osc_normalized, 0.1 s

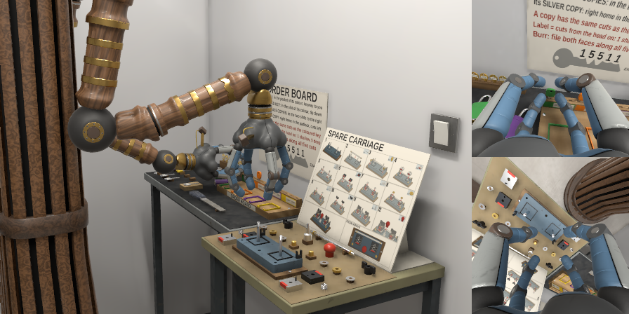R 374 -303 184, 0 0 -100, 10 100 0, 78, tips 0 -49 179, 49 0 179, 0 48 179, -48 0 179. L 626 277 101, 99 0 -11, 9 -59 80, 34, tips 0 26 179, 27 0 179, 0 -27 179, -27 0 179. Base. Camera -354 -1538 598, 46 86 -23, 88 -47 0

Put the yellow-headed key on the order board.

[0.000, 0.000, 0.000, 0.000, 0.000, 0.000, 0.20, 0.000, 0.000, 0.000, 0.000, 0.000, 0.000, 0.000, 0.000, 0.000, 0.000, 0.000, 0.000, -0.026, 0.025, 0.033, -0.036, 0.014, 0.046, 0.64, 0.000, 0.010, 0.000, 0.013, 0.000, 0.000, 0.000, 0.000, 0.000, -0.007, 0.000, 0.000, 0.000, 0.000, 0.000]
